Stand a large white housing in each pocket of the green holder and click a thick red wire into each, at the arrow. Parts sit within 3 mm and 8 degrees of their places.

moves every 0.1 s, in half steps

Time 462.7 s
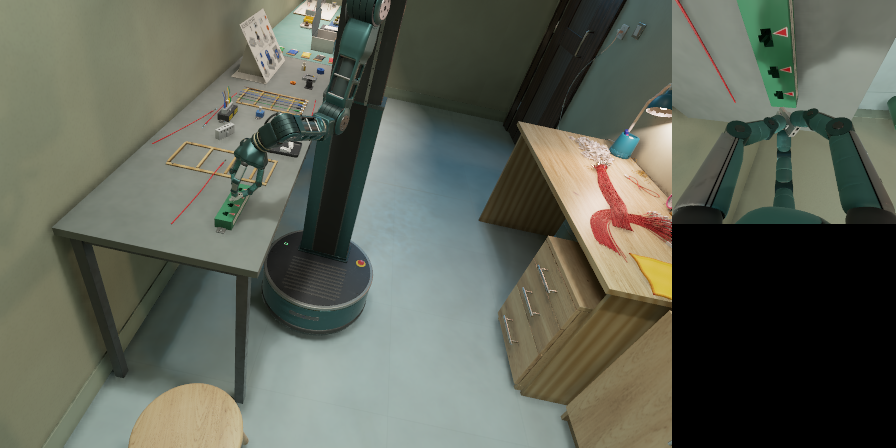C538 R457675494471590468573499431011t500493651i515509652m485509652e521635556

Ri490498496m510498496
Ri490498496m510498496
Ri490498496m510498496
Ri490498496m510498496 B500500500
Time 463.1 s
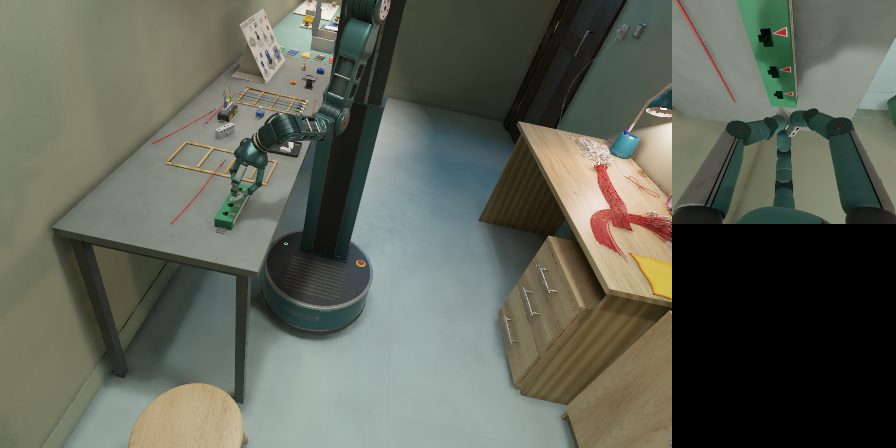C538 R457675494471590468573499431011t500493651i515509652m485509652e521635555

R497500508500494494500i490498496m510498496
R495502520503486486500i490498496m510498496
R490504533504476474500i490498496m510498496
R485504545504468464500i490498496m510498496
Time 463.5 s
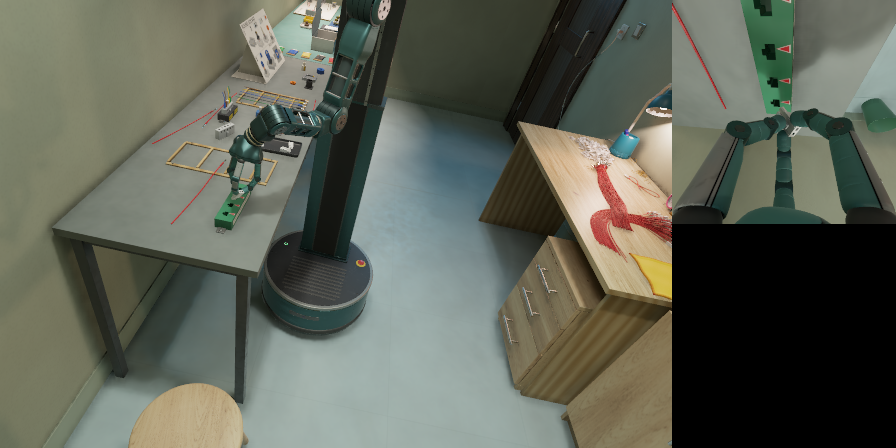C538 R456675499488594467581489442011t500493651i515509652m485509652e519635557

R483504551507462460500i490498496m510498496
R483506551507460460500i490498496m510498496
R483506551507462460500i490498496m510498496
R485506551507462460500i490498496m510498496
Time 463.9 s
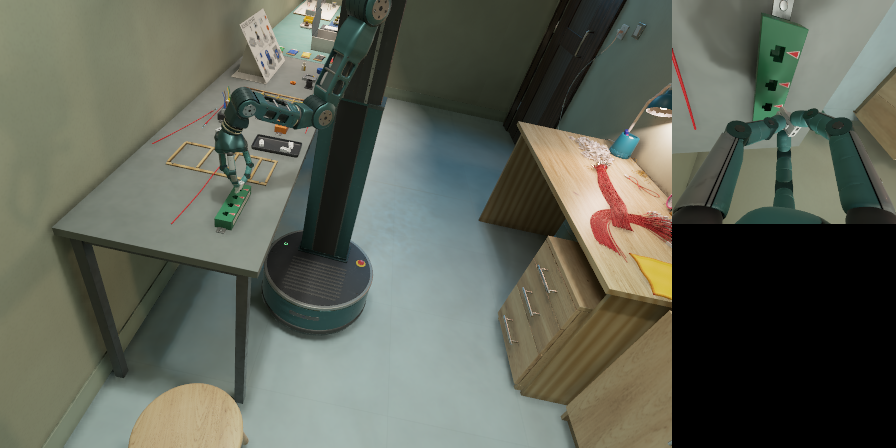C538 R453677511526593473587466465011t500493651i515509652m485509652e508632557

R485506549507460460500i490498496m510498496
R483506549507460460500i490498496m510498496
R485506543506466464500i490498496m510498496
R490504533504474474500i490498496m510498496
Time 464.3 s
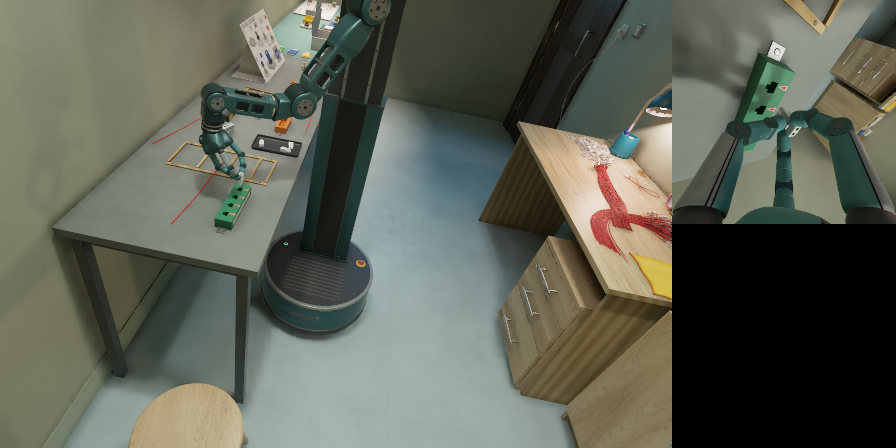C538 R451678521556582488581442486011t500493651i515509652m485509652e493625555

R497502520503484486500i490498496m510498496
R499500508i490498496m510498496
R502500502500500500500i490498496m510498496
Ri490498496m510498496
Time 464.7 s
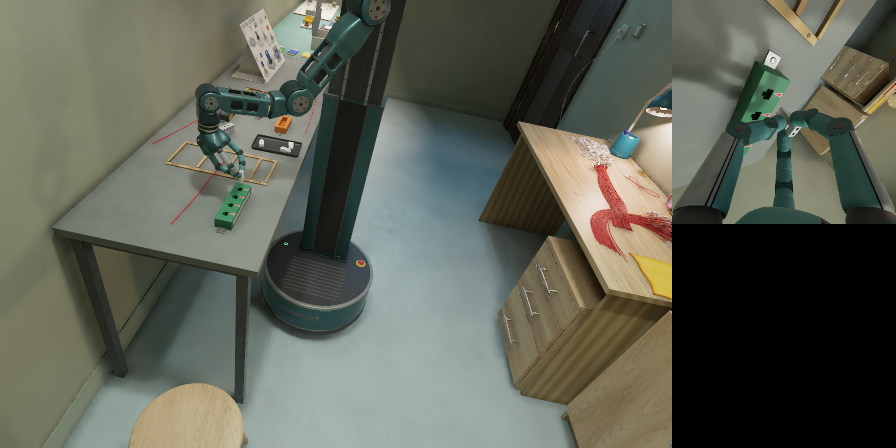C538 R451678523560579491579439490011t500493651i515509652m485509652e489623555

Ri490498496m510498496
R498508502502500502500i490498496m510498496
R498518504502500504500i490498496m510498496
R500526504501502508500i490498496m510498496
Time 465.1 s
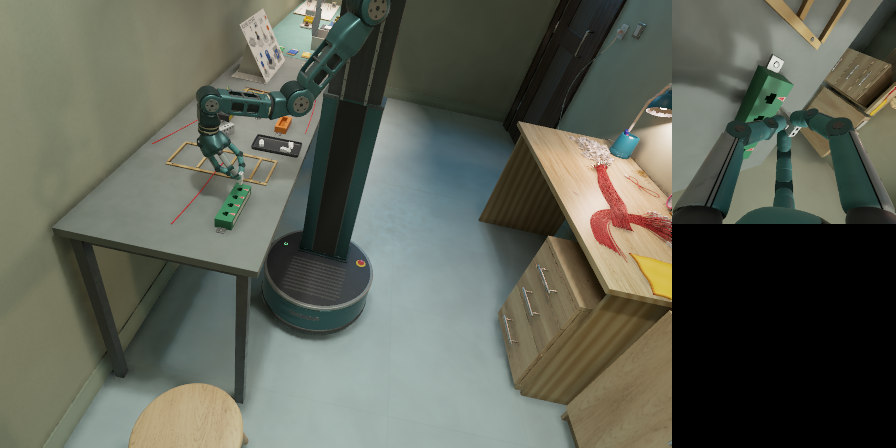C538 R450681523558581492580441489011t500493651i515509652m485509652e490624555

R500532504501502508500i490498496m510498496
R500530504502500506500i490498496m510498496
R500524502i490498496m510498496
R500518500i490498496m510498496
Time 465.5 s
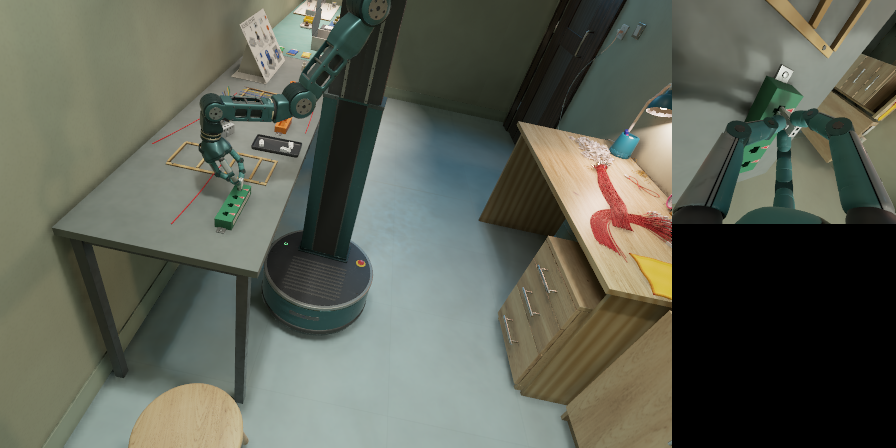C538 R450686524555583492582444488011t500493651i515509652m485509652e492625556

R498516500i490498496m510498496
R500516500i490498496m510498496
R500514500i490498496m510498496
R500514500i490498496m510498496
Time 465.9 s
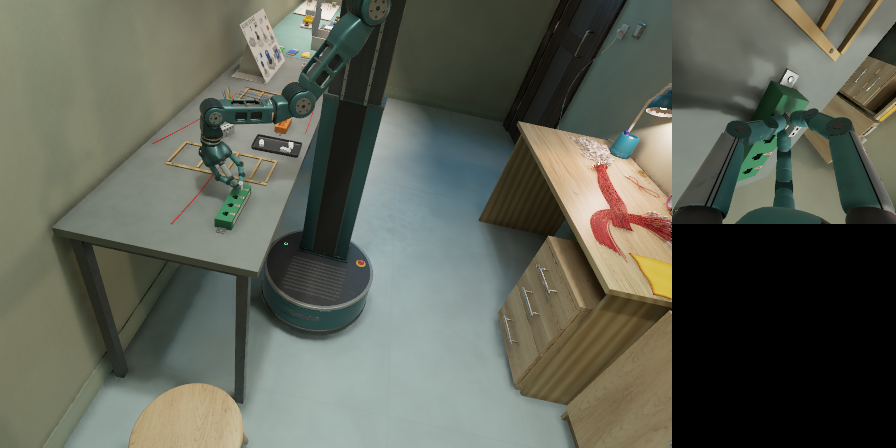C538 R450689524555583492582444488011t500493651i515509652m485509652e492625555

R500512500i490498496m510498496
R500508500i490498496m510498496
Rt500499501i490498496m510498496
Ri489498496m511498495
